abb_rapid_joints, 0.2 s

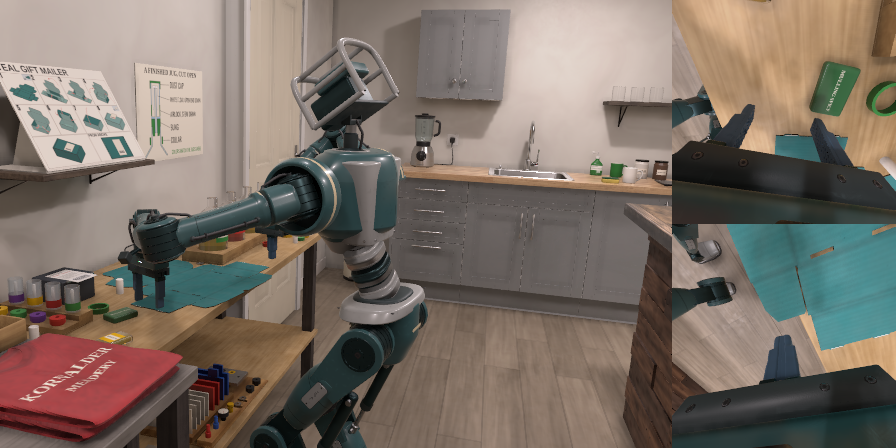R joints -61 139 34 111 102 -50 -32, 415 -240 69, -1 0 -100, 100 -5 -1, 0. L joints 66 55 -76 100 75 -87 125, 459 279 57, 1 0 -100, 99 -15 1, 76. Torso joints 347. Base. Camera -606 1353 574, 43 -88 -20, -89 -45 4
T_ROB_R: MoveAbsJ [-60.6,139.5,34.2,111.3,101.9,-50.4,-31.6], vmax, fine, tool0;
T_ROB_R: g_MoveTo 0.0;
T_ROB_L: MoveAbsJ [65.6,54.9,-75.5,100.1,75.0,-86.7,125.1], vmax, fine, tool0;
T_ROB_L: g_MoveTo 76.0;
Set_torso [346.7];
Set_base [0.0,0.0,0.0];

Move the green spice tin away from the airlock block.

T_ROB_L: MoveAbsJ [66.2,52.9,-75.2,94.6,75.2,-86.6,121.5], vmax, fine, tool0;
Set_base [-0.1,0.1,0.0];
